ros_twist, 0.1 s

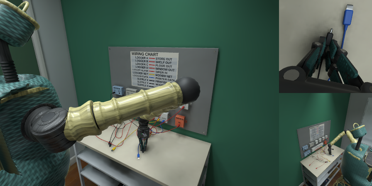R 610 -252 20, -11 -5 -99, -40 92 0, 12. Camera -180 -747 766, 79 52 -34, 54 -84 -2

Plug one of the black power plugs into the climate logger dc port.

twist: {linear: {x: 0.000, y: 0.001, z: 0.000}, angular: {x: 0.00, y: 0.00, z: 0.00}}
gripper: {position: 0.007}
